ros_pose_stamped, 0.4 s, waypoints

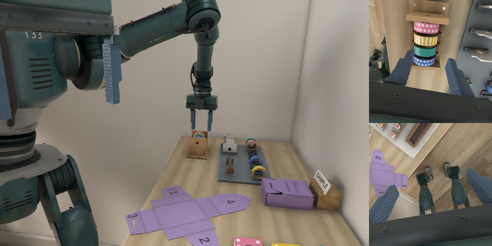R 443 -1 1131, 0 0 -100, 0 -100 0, 110. L 121 598 909, 0 0 -100, 87 49 0, 51. Base. Camera 748 -107 1186, -69 67 -27, 70 72 2
right_pose: {position: {x: 0.4432, y: -0.0015, z: 1.1308}, orientation: {x: -1.000, y: 0.000, z: 0.000, w: 0.000}}
right_gripper: {position: 0.1100}
left_pose: {position: {x: 0.1213, y: 0.5983, z: 0.9091}, orientation: {x: 0.505, y: 0.863, z: 0.001, w: 0.001}}
left_gripper: {position: 0.0514}
base: {forward: 0.0000, left: 0.0000, turn_left: 0.000}

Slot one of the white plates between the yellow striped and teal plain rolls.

right_pose: {position: {x: 0.4434, y: -0.0012, z: 1.1307}, orientation: {x: -1.000, y: 0.000, z: 0.000, w: 0.000}}
left_pose: {position: {x: 0.1550, y: 0.6196, z: 0.9143}, orientation: {x: 0.703, y: 0.711, z: 0.001, w: 0.001}}
left_gripper: {position: 0.0194}
base: {forward: -0.0006, left: 0.0002, turn_left: 0.000}
